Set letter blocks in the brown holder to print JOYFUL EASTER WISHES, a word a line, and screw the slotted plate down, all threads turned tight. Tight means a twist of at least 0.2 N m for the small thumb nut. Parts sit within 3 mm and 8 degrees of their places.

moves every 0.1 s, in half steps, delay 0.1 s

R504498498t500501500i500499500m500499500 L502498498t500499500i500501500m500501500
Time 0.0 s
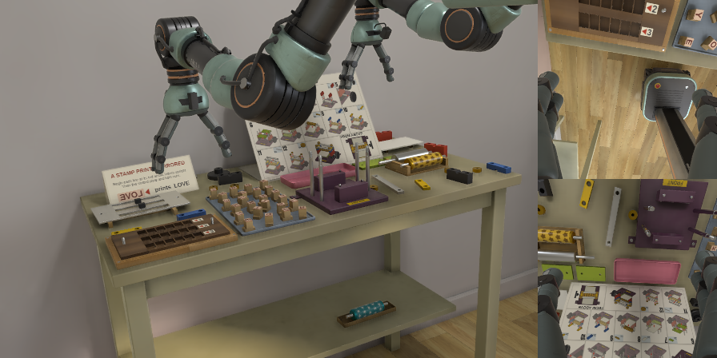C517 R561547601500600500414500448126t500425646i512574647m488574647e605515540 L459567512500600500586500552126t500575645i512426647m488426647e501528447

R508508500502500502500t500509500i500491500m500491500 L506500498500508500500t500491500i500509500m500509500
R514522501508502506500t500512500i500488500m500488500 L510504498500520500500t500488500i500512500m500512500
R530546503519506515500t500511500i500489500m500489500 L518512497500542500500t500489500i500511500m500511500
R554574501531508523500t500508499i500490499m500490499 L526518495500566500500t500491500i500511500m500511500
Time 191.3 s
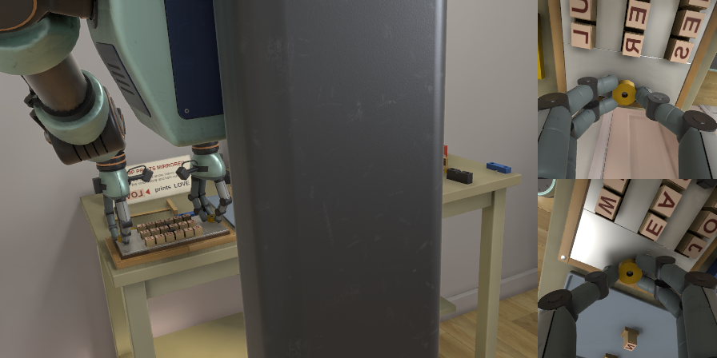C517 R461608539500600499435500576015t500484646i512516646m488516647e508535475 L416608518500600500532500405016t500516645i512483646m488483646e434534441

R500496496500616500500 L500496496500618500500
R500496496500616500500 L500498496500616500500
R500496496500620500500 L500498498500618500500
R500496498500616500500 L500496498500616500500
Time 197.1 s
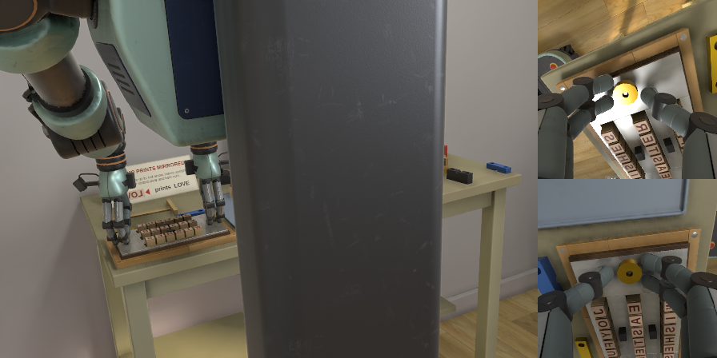C517 R461608540500600501532501405022t500480646i512519647m488519647e507534476 L416608519500600500506500600022t500520645i512481646m488481646e433532443

R502498498500526500500t500504500i500495500m500495500 L502498496502524500500t500496500i500504500m500504500
R504496498500560500500t500504498i500498499m500496498 L502498494500558500500t500496500i500504500m500504500
R504496496500594500500t500507497i500495498m500494498 L502496496500596500500t500499500i500499500m500499500
R504498496500612500500t500508496m500494497 L502498494500614500500t500496498i500502499m500502499
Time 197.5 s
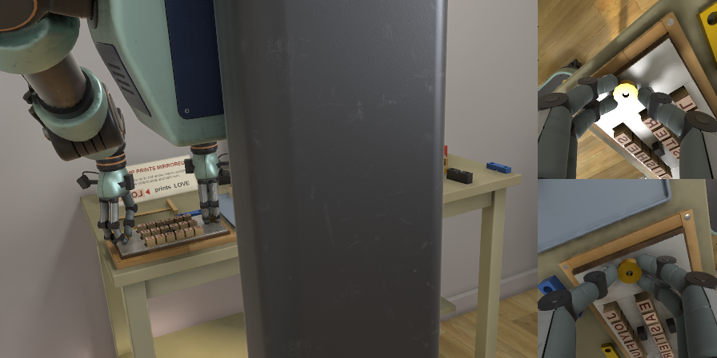C517 R461608540501600500489500401017t500482646i512517647m488516647e507534476 L416608519500600500547500588018t500518646i512483647m488483647e433533442

R504498496500616500500t500509497i500494498m500494498 L502498494500616500500t500492497i500505498m500505498
R504496496500616500500 L502498494500616500500i500506498m500506498
R504496494500620500500m500494498 L502496494500620500500i500505499
R504496494500618500500m500493498 L502496494500618500500t500492497
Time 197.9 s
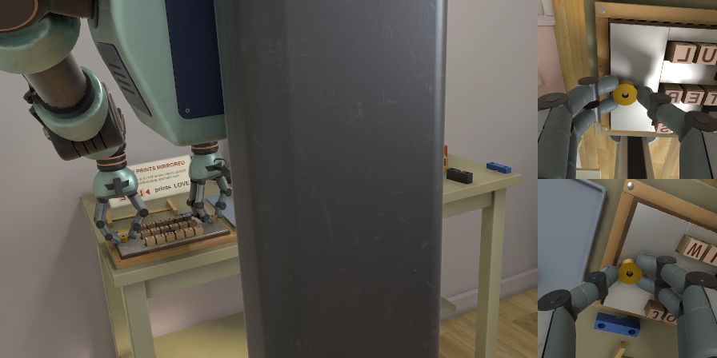C517 R462608540501600500417500444016t500483645i512517646m488516647e507534476 L416608519501600500598500521017t500517645i512483646m488484646e433533442

R502496494500618500500t500510497i500493498 L502496492500616500500t500491497i500505498m500506498
R502496494502618500500t500511496m500491497 L500496492502616500500i500506498m500507498
R502496494502616500500i500492497 L500496494502616500500t500490497i500507498m500508498
R500496494500614500500t500507497i500494498m500494498 L500496494500616500500
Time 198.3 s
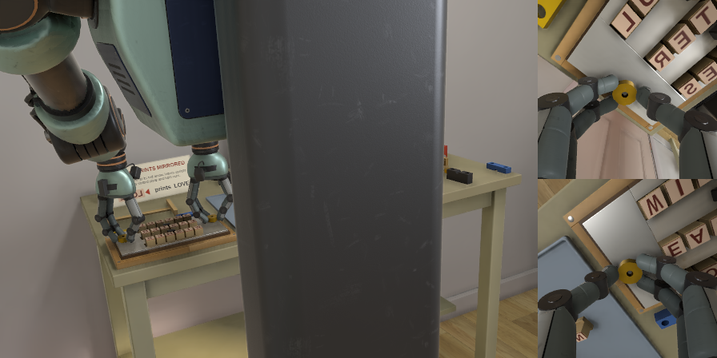C517 R462608539500600500404500528016t500484646i512517646m488516647e508535475 L416608518500600500579500439016t500517645i512483646m488484646e434534441

R500496496500616500500 L498496494500618500500
R500496496500616500500t500508497m500493498 L498498496500618500500
R500496496500616500500m500494498 L498498496500616500500
R500496496500616500500 L500496496500614500500
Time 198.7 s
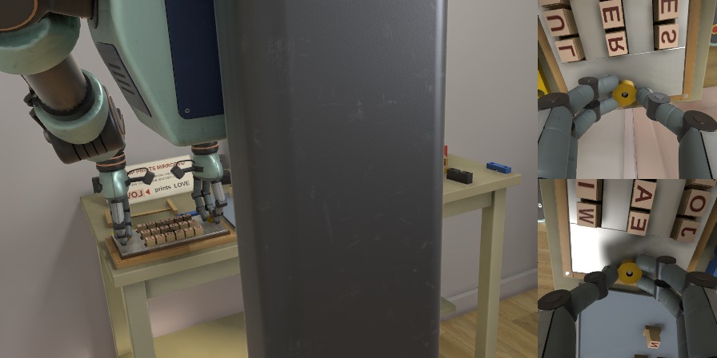C517 R461608539500600499459501591016t500483646i512517646m488516647e507534476 L416608518500600500504500400016t500517645i512483646m488484646e433533441

R500496496502618500500 L500496496500618500500
R500496496502618500500 L500498496500620500500
R500496498500618500500 L500498498500620500500
R500496498500618500500 L500496498500618500500t500492497i500506498m500507498
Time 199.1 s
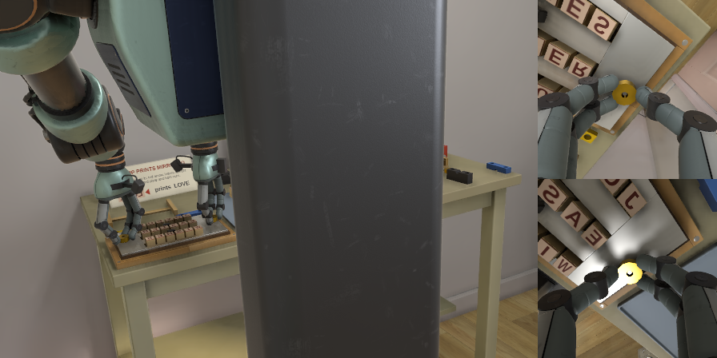C517 R461608539500600499544501590016t500483645i512517646m488516647e507534475 L415608518500600500425500434016t500516645i512483646m488484646e433533442

R500496498502616500500 L500496498500614500500m500507497
R500496498502616500500 L502498498500614500500
R502496500500618500500 L502498498500618500500
R502496500500618500500t500509497m500493498 L502496498500618500500
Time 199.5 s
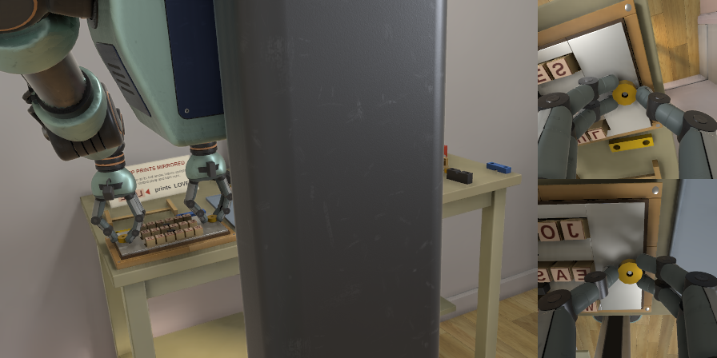C517 R461608539500600500597500524016t500483645i512517646m488516647e507534476 L415608518500600500401500513016t500517645i512483646m488484646e433532442

R502496498500618500500t500508497 L502496498500618500500
R504496498502618500500 L504498496500618500500t500494497i500504498m500505498
R504496498500610500500 L504496496502610500500
R502496498500568500500 L502496496502570500500t500493497
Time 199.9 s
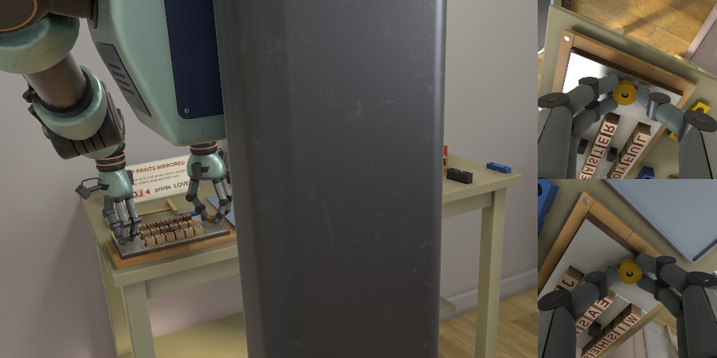C517 R461608540500600500582500443016t500483645i512516646m488516647e507534476 L415608519500600500444500583016t500517645i512484646m488484646e433533442

R502496498500526500500 L502496496500528500500i500504499m500505499
R502496496
hold
hold
hold
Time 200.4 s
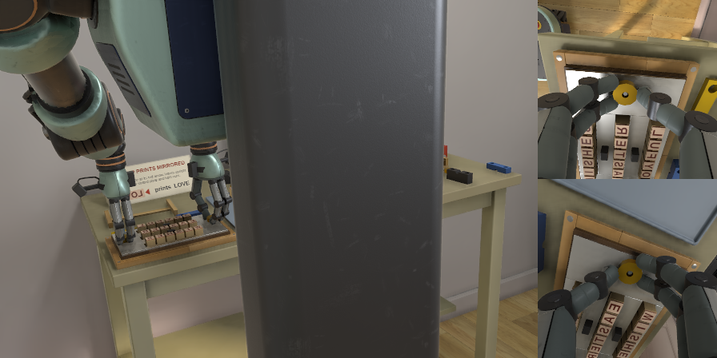C517 R461608540500600500575500434016t500483645i512517646m488516647e507534476 L415608519500600500455500589017t500517645i512483646m488484646e433532442

L502496494
hold
L504496494
hold
R502494494 Lt500490497i500505499m500507498
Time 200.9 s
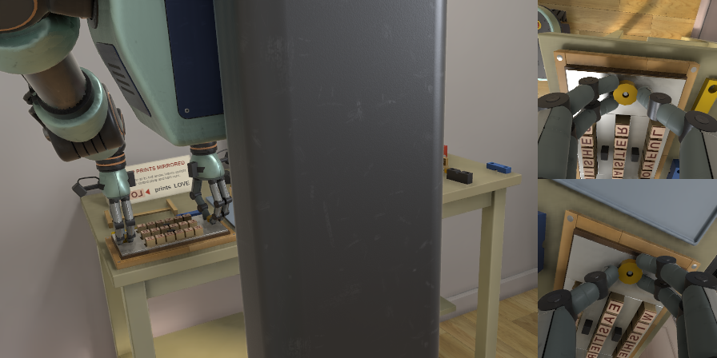C517 R461608540500600500576500435016t500483645i512517646m488516647e507534476 L415608519500600500455500589016t500518645i512484646m488484646e433533442

Lt500489496i500506498m500507497
R502496496500496500500t500504499i500497499m500497499 L502496494500496500500t500494498i500503499m500504499
R502494496500490500500t500501500i500499500m500501500 L502494494500488500500t500501500i500499500m500499500
R502494494502464500500t500498500i500501500m500502500 L502494494500462500500t500502500i500498500m500498500
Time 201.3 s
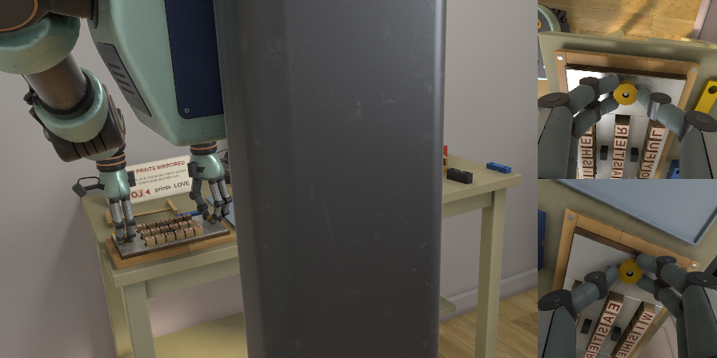C517 R461608540500600500578500437017t500483646i512517647m488517647e507534476 L415608519500600500451500587017t500518645i512484646m488484646e433533442

R502494494502424500500t500497500i500503500m500503500 L502494494500422500500t500503500i500497500m500497500
R502494496500396500500t500496500i500504500m500504500 L500494494500396500500t500503500i500496500m500496500
R502496496500390500500t500496500m500504500 L500496496500390500500
R504498496500386500500i500503500 L500496496500388500500
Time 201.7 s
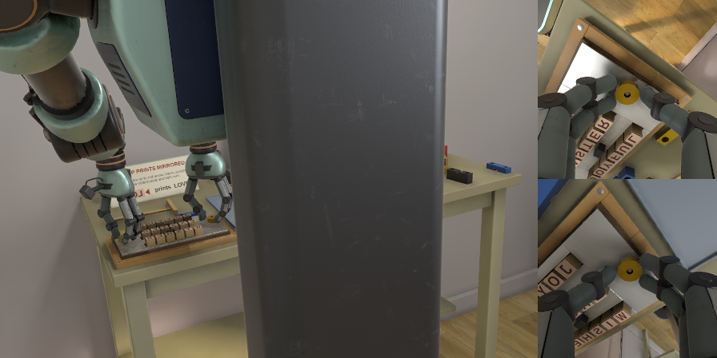C517 R460607539500600501600500500025t500479646i512521647m488520647e507534475 L415608518500600500407500537024t500522646i512480646m488480646e433533442

R504498494500386500500i500501500 L500496496500386500500m500498500
R504496496500388500500 L502496494500386500500t500501500i500499500
R504496496500386500500 L502496494500386500500i500499500
R504496496500388500500 L502498494500390500500
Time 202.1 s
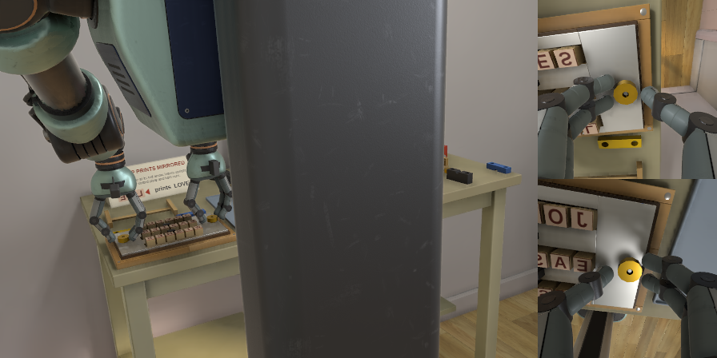C517 R461607539500600500567500575027t500477646i512522647m488522647e507535475 L415607518500600500411500455027t500523646i512479646m488479647e433534441

R504498496500388500500 L502498496500388500500
R504498496500386500500 L504498496500386502500
R504498498500388500500 L504496496500388502500
R504498498500386500500 L504496496500386500500
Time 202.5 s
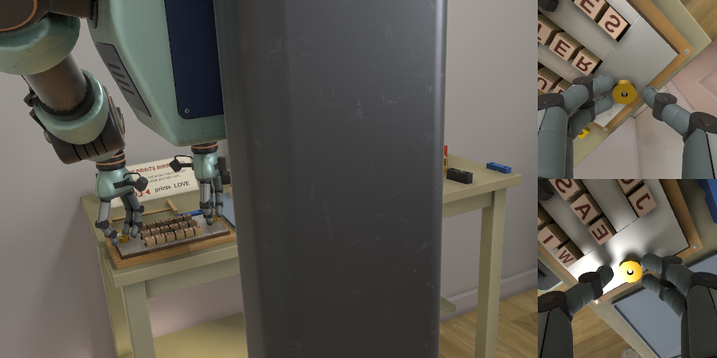C517 R461608539500600500488500599028t500477646i512522647m488522647e508536474 L416607518500600499474499403027t500523646i512478646m488478647e434534441

R502496498500388500500 L504496496502388500500
R502496498500386500500 L502498496500386500500
R502496498500388500500 L502498496500388500500
R504498498500388500500 L502496498500388500500
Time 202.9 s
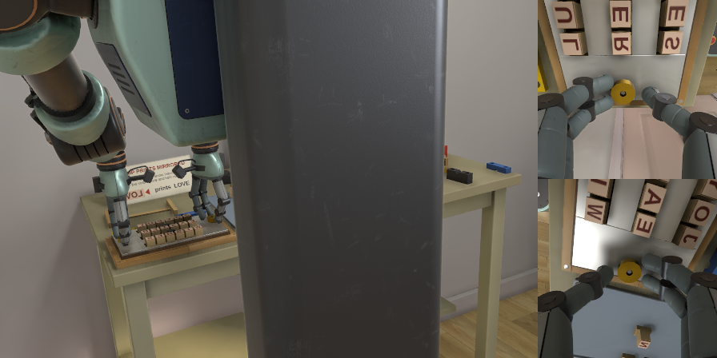C517 R461608539500600500419500558028t500477646i512522647m488522647e508535475 L416607518500600499554499416027t500523646i512478646m488478647e434534441

R502498498500386500500 L504498498500386500500
R502498498500388500500 L502498500500388500500
R502496500500388500500 L502496500502388500500
R502496500500386500500 L500496498500386502500
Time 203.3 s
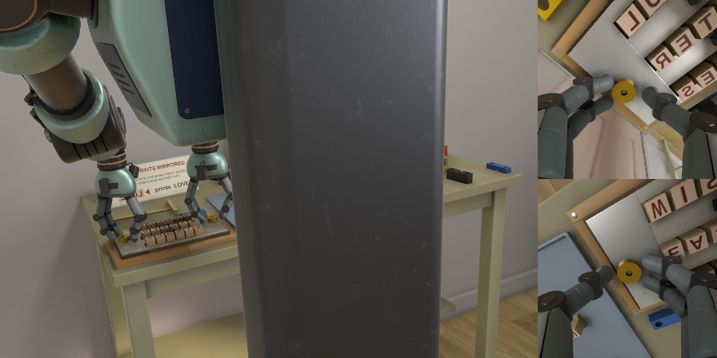C517 R462608539500600500402500479028t500477646i512522647m488522647e507535475 L416607518501600500599499484027t500523646i512478646m488478647e434534441

R500496498500384500500 L502498498500386500500
R500498496500384500500 L502496498500386500500
R500498498500386500500 L500498498500384500500
R500498498500388500500 L500498498500386500500
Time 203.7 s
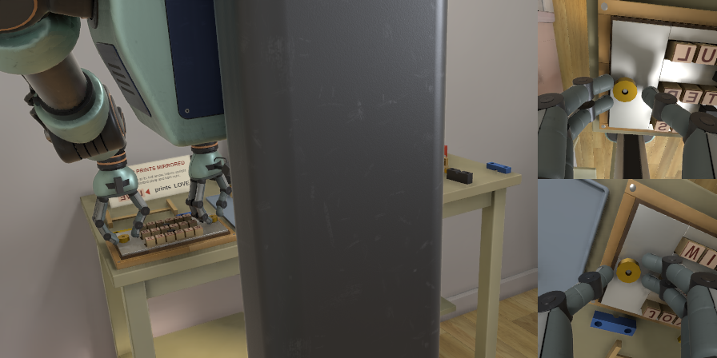C517 R461608539501600500452500412028t500477646i512522647m488522647e507534476 L416608518501600500577500564027t500523646i512478646m488478647e434533442

R500498498500388500500 L500498498500388500500
R500498496500386502500 L498498496500388502500
R500498496500400502500 L498498496500400502500
R502500496502442500500 L502498496500442500500
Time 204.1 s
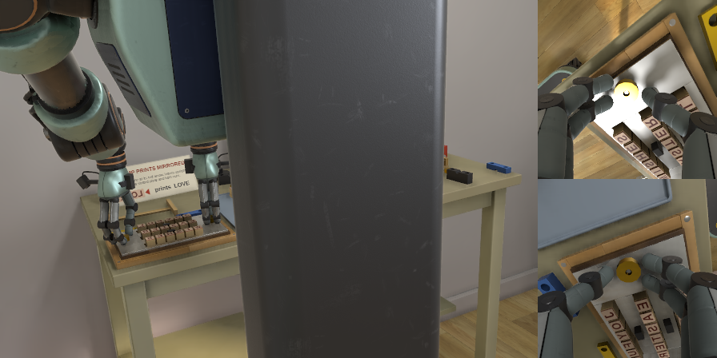C517 R461608540500600500534500406028t500477646i512522647m488522647e507534476 L416608519500600500503500600027t500523646i512478646m488478647e433533442

R502498498 L502498496500480500500
R502498496500498500500
R502496498
hold
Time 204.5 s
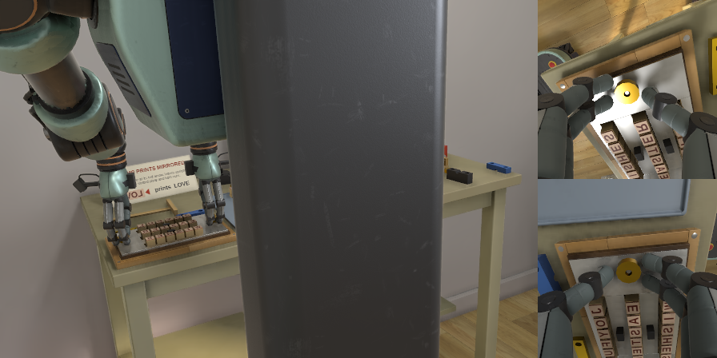C517 R461608539500600500537500407028t500477646i512522647m488522647e507534476 L416608519500600500499500600027t500523646i512478646m488478647e433533442

hold
R504498496500508500500t500506500i500494500m500494500 L502496498500508500500t500495500i500505500m500505500
R504498496500516500500 L502496498500516500500
R502498498500518500500t500506500i500494500m500494500 L502496498500518500500t500495500m500505500
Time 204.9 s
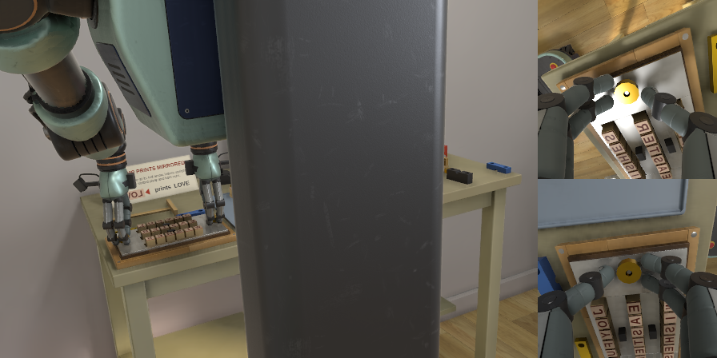C517 R461608540500600500532500405021t500481646i512519647m488519647e507534476 L416608519500600500505500600021t500520646i512481646m488481647e433532442

R502496498500524500500t500502499i500499499m500498499 L502498496500526500500t500495500i500505500m500505500
R504496496500558500500t500505497i500497498m500496498 L502498496502560500500t500496498i500502499m500502499
R504498496500596500500t500509496i500493497m500493497 L502498496502596500500t500494497i500504498m500504498
R504498496500616500500t500511496m500492497 L502498494500614500500t500491496i500506497m500506497
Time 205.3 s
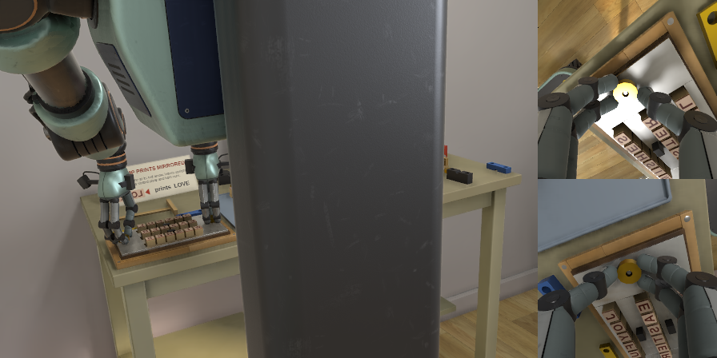C517 R461608540500600500489500401017t500483645i512516646m488517646e507534476 L416608519500600500547500588017t500518645i512483646m488484646e433533442

R504496496500618500500t500507498i500496499m500495498 L502496494500616500500t500492497m500505498
R504496496500616500500 L502496496500616500500t500492497i500506498
R504496494502618500500 L502496494500620500500m500505499
R502496494502616500500t500507497i500495498m500494498 L502496494500618500500t500491497i500507498m500506498
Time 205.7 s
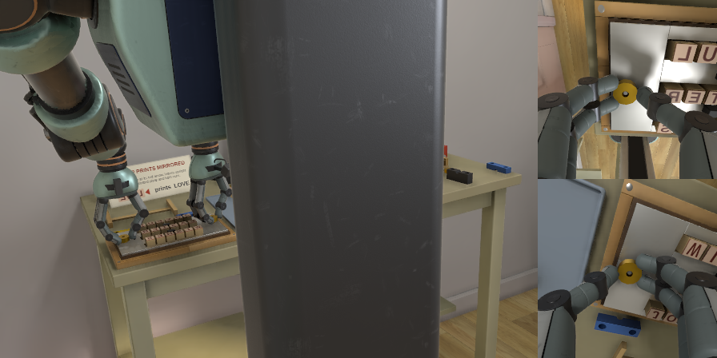C517 R462608539500600500417500445016t500483645i512516646m488517646e508535475 L416608518500600500598500521016t500517645i512483646m488484646e434533442

R502498494500616500500t500508497i500494498m500492498 L502496494500616500500
R502496496500618500500t500507497i500495498m500493498 L502496494500616500500
R502496496500616500500t500509497 L502496496500616500500i500508498
R502496494500616500500i500495499 L502496496500618500500
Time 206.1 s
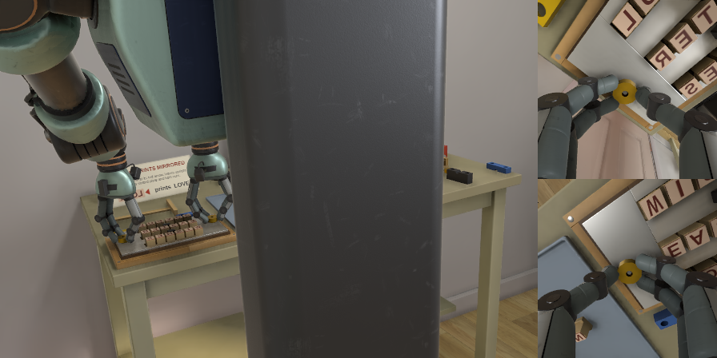C517 R462608539501600500404501528016t500483645i512516646m488516646e507535475 L416608518500600500579500438016t500517645i512483646m488484646e434533441

R502496494500616500500i500494498m500493497 L502496496500616500500
R500496496502618500500 L502496494500618498500
R500496496502616500500i500493498m500492497 L502496494500618498500
R500496496500618502500t500506498i500496499m500495499 L500498496500618500500
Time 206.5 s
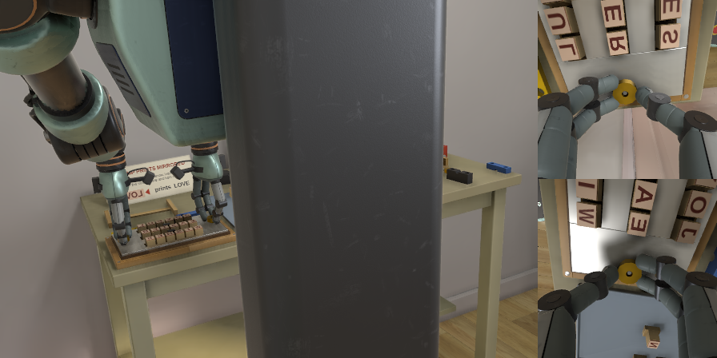C517 R461608539501600500459500591016t500483645i512516646m488516646e507535475 L416608518500600500504500400016t500517645i512483646m488484646e434534441

R500496496500620502500 L502498496500618500500
R500496496500616500500t500507497m500494498 L502496496500616500500
R500498498500618500500t500506498m500494498 L502496496500620500500
R500498498500618500500t500507498 L502496496500620500500
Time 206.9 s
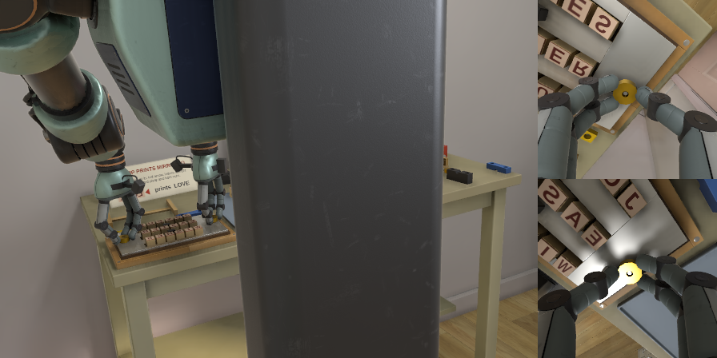C517 R461608539500600499543501590016t500483645i512516646m488517647e507535475 L415608518500600500426500432016t500517645i512484646m488484646e433533441

R502496498500620500500t500507497i500495498 L502496496500620500500
R502496498500618500500t500509496i500494498m500493497 L502498496500618500500
R502496498500618500500t500510496m500492497 L502498496500618500500
R502496498500620500500t500508497i500495498m500493497 L502496496500618500500
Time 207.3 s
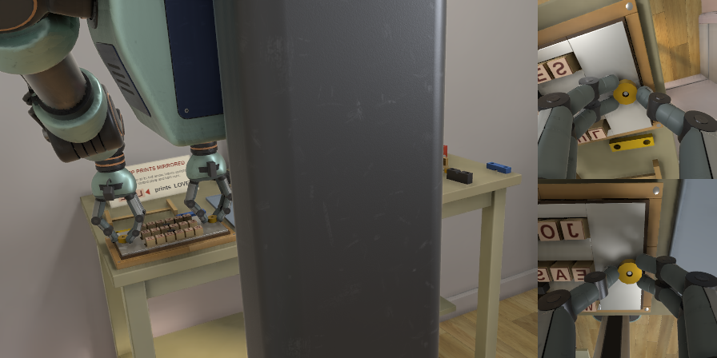C517 R461608539500600500597501525016t500483645i512516646m488517646e507534476 L415608519500600500401500513016t500517645i512484646m488485646e433533442

R502496498500618500500i500494498 L502496496500618500500
R502496498500618500500 L502496496500618502500
R504496498500610500500 L502496496500610502500
R504496496500566500500t500509497m500492498 L502496496500568500500
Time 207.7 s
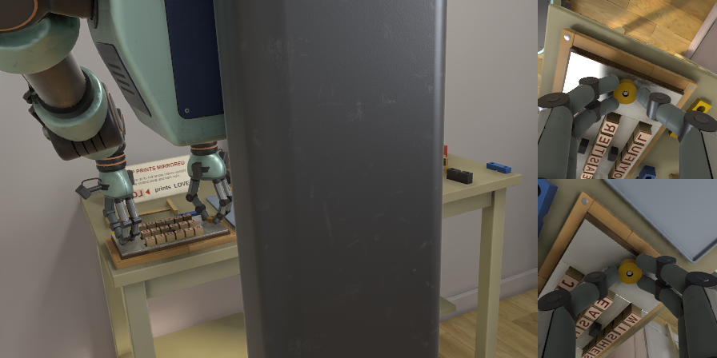C517 R461608540499600500582500443016t500483645i512516646m488517646e507534476 L416608519500600500445500583016t500517645i512484646m488485646e433532442

R502496496500526498500
hold
hold
R502496496502492502500t500507498i500495499m500494498 L500496494500492500500t500493497i500506498m500504499
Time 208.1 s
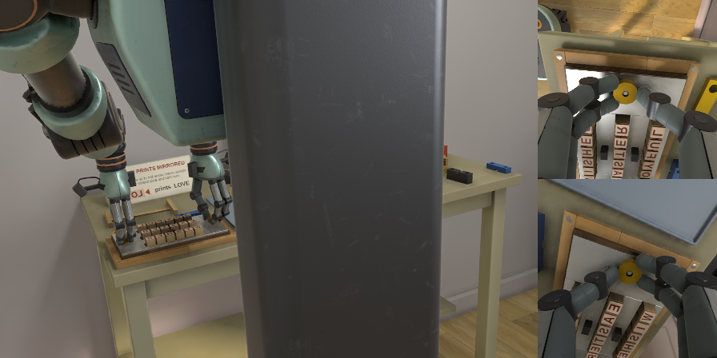C517 R461608540500600500575500434016t500483645i512516646m488516646e507533476 L416608519500600500454500589016t500517645i512484646m488485646e433532442

R502496496502478502500t500502499i500498499m500498499 L500496494500478500500t500498499i500502499m500501499
R502494496500444500500t500499500i500501500m500501500 L500494494500444500500t500501500i500499500m500499500
R502494494500412498500t500498500i500502500m500502500 L500494494500412500500t500502500i500498500m500498500
R502494494500396500500t500497500i500503500m500504500 L500494494500396500500t500503500i500496500m500497500
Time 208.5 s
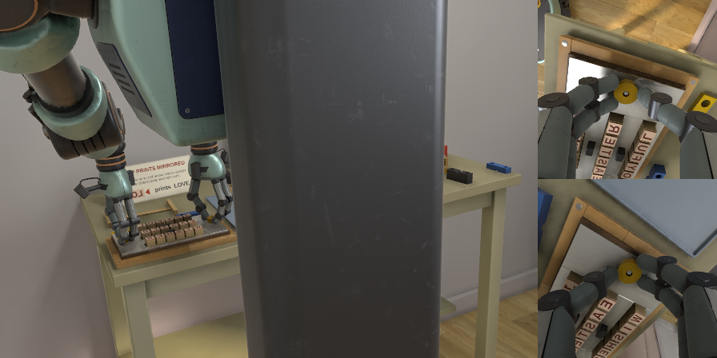C517 R461608539500600500595500468019t500481646i512518646m488518647e507534476 L415608519500600500424500565019t500519645i512483646m488483646e433532442

R502496494500390500500t500497500i500503500m500504500 L500496494500392500500t500503500i500496500m500497500
R502496496500392500500 L502496494500392502500
R502498496500390500500t500498500 L502496496500390502500
R504498496500392500500t500498500i500501500 L502498496500392500500
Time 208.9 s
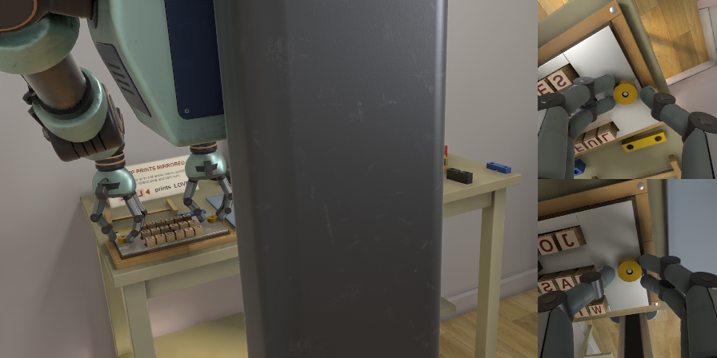C517 R461608539500600500588500547025t500479646i512521646m488521647e507534475 L415608518499600500401499489025t500522645i512479646m488480646e433533442

R504498496500392500500i500501500 L502496496500392500500t500501500m500499500
R504496496500394500500 L502496494500394500500i500499500m500498500
R504496496500394500500i500501500 L504496494502394500500
R504498496500390500500 L504498494502390500500
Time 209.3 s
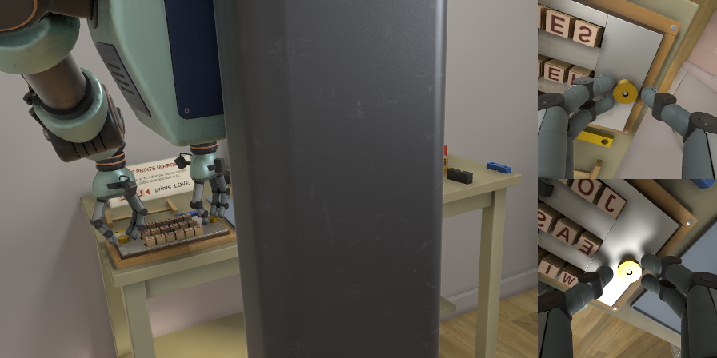C517 R461608539500600500528500596027t500477646i512521646m488521647e507535475 L415608518500600500438500422027t500523646i512478646m488479646e434534441

R504498496500390500500 L504498496500390500500m500499501
R504496498500392500500 L502498498500392500500
R504496498500392500500 L502496498500392500500
R504498500500390500500 L504498496500390500500
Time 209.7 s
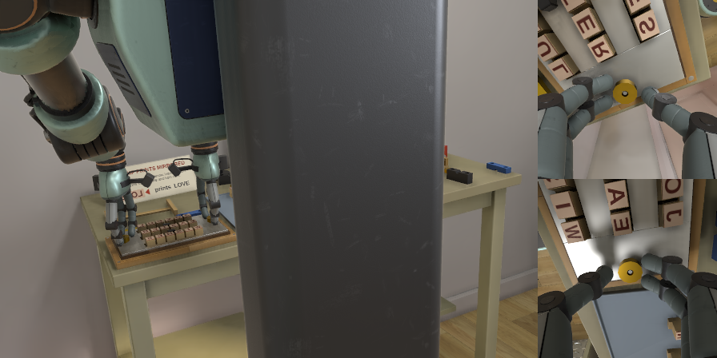C517 R461608539500600500450500587027t500477646i512522646m488521647e507535475 L416608518500600500514500401028t500523646i512478647m488478647e434534441

R504500498500390500500 L504498496500390500500
R502498498500392500500 L502498498500392500500
R502498498500398500500 L502500498500398500500
R502498498500434500500 L502500496500436500500
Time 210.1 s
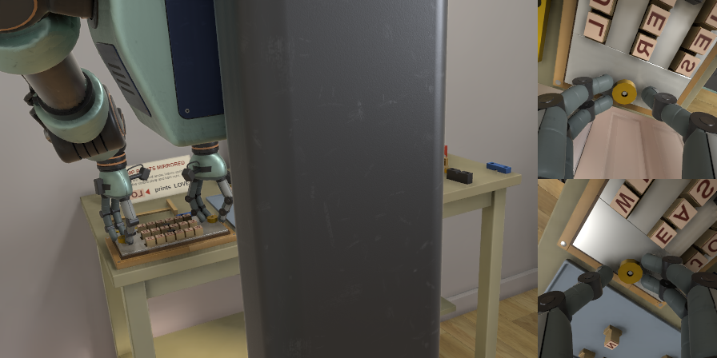C517 R462608539500600500403500525027t500477646i512522646m488521647e508535475 L416608518500600499581499441028t500523646i512478647m488478647e433533442

R502498498 L502498496500478500500
hold
hold
R502498496500508500500t500505500i500496500m500496500 L500496498502508502500t500496500i500504500m500505500
